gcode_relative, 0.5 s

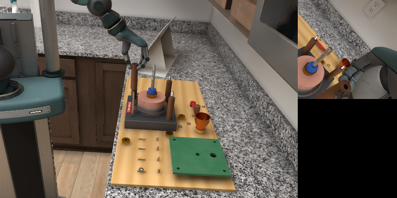R 147 444 1180, 3 2 -100, 19 98 3, 14, tips 15 31 124, 24 62 125, 7 60 125. Base. Camera 1015 179 1556, -82 31 -49, 31 95 8

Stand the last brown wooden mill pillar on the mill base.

G91 G1 X-0.3 Y0.6 Z-7.0 A0.0 B0.0 C0.0 S0.0
